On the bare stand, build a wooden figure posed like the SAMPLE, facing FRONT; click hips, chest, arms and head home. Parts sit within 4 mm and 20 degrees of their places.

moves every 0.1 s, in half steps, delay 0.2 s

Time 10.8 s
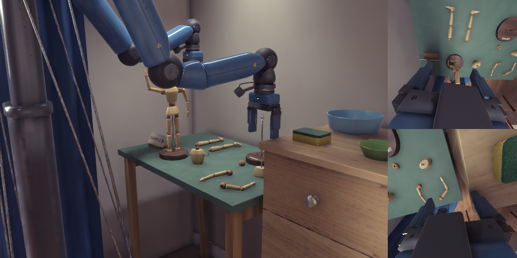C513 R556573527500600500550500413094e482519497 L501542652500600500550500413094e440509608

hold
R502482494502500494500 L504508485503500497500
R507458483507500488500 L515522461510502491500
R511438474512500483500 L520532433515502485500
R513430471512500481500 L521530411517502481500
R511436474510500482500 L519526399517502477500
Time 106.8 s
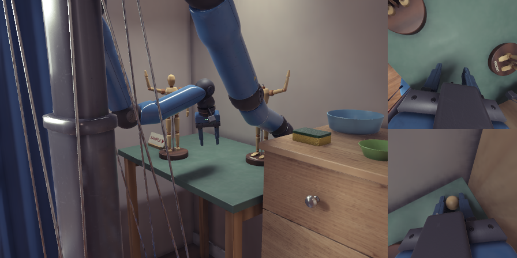C513 R616616582567571522532499405032e539538509 L517599595508597522600492497051e446557540

hold
R500480500
R496458498502498501500
R482444497504494500500
R470436494507488499500
R456430492510482498500
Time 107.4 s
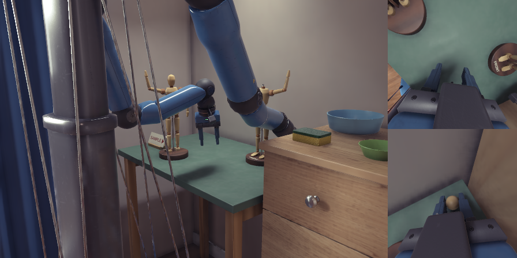C513 R616610582567571524533501406032e535544503 L517599595508597522600492497051e446557540

R445424492512476497500
R434416491514472497500
R428408491516472498500
R426404490516468498500
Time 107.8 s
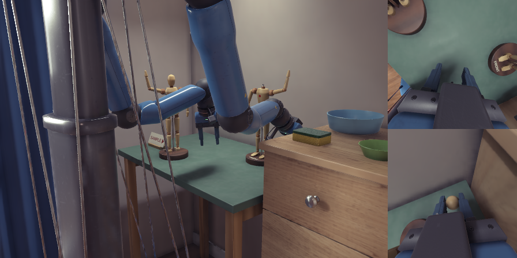C513 R605594581563567539547507412032e525554487 L517599595508597522600492497051e446557540

R428400491514464497500
R433396493511462496500
R437396495507460494500
R445396500504456491500
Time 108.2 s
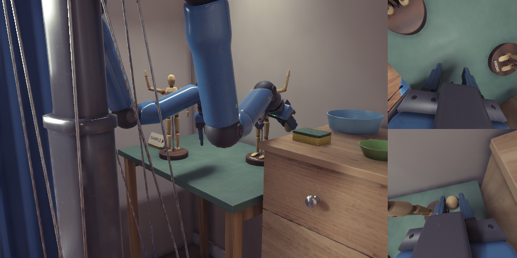C513 R589572578551561561567515428032e518558476 L517599595508597522600492497051e446557540

R454398506500452489500
R463408515498450488500
R473422523500450489500
R480434531501452492500
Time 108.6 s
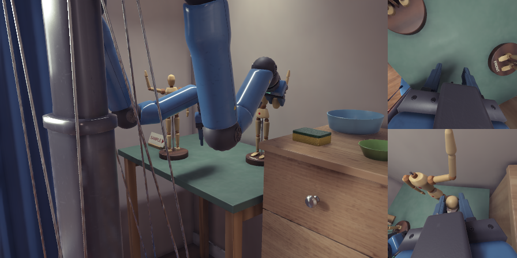C513 R577550579532557576589511455032e521557478 L517599595508597522600492497051e446557540

R487444536501452492500
R492450540501450492500
R492454540503450493500
R492462538501452492500
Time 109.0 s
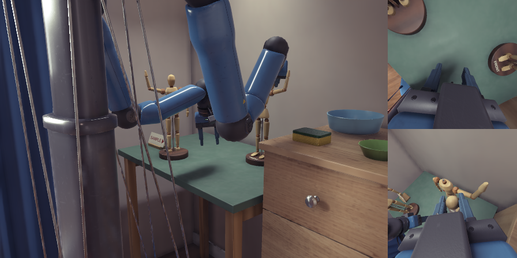C513 R573536586505555583600504491032e532552489 L517599595508597522600492497051e446557540

R492470534499452493500
R494480530497452492500
R493488527494452493500
R492496525492452494500
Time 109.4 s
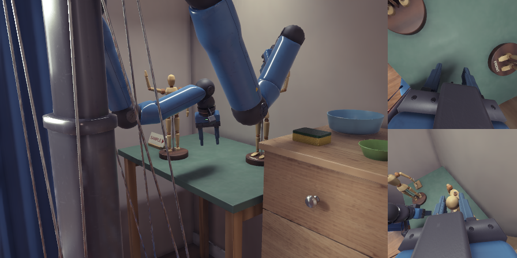C513 R571528594477555580596498529032e544542500 L517599595508597522600492497051e446557540

R492504523492452492500
R493508521491452492500
R496508520488454493500
R496508520490454493500
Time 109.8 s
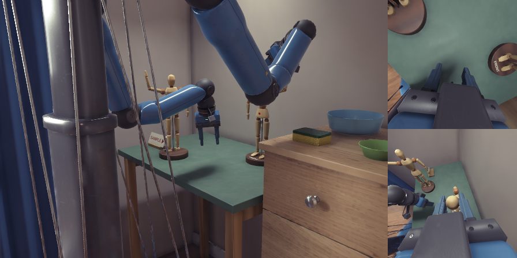C513 R570528599453561563578496562032e553529511 L517599595508597522600492497051e446557540

R497508518491456492500
R496508514492462492500
R498506510493472495500
R499510506495482496500
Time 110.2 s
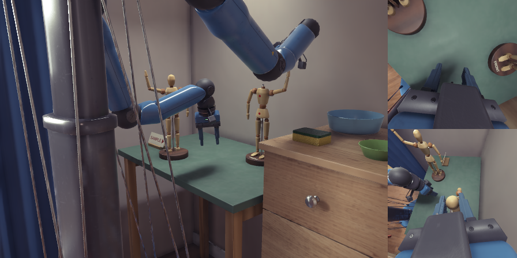C513 R569530604438568539552498586032e558511522 L517599595508597522600492497051e446557540

R499514502497490497500
R498516499498496499500
R500514500
R500508500
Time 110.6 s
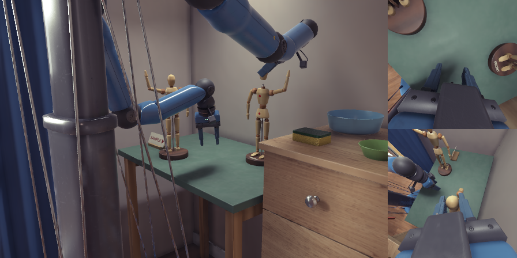C513 R568533605435571528540500592032e559504525 L517599595508597522600492497051e446557540

hold
hold
hold
R500502500501500498500
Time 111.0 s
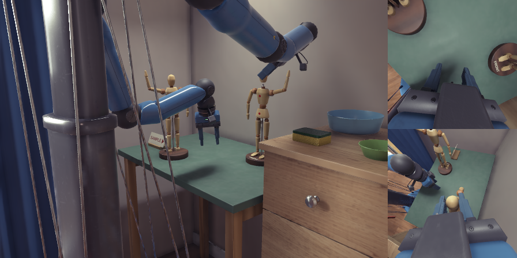C513 R568534605435571528540500592032e559504525 L517599595508597522600492497051e446557540

R502506501500500496500
R502510501
R500510500498500499500
R500510500
R500508500
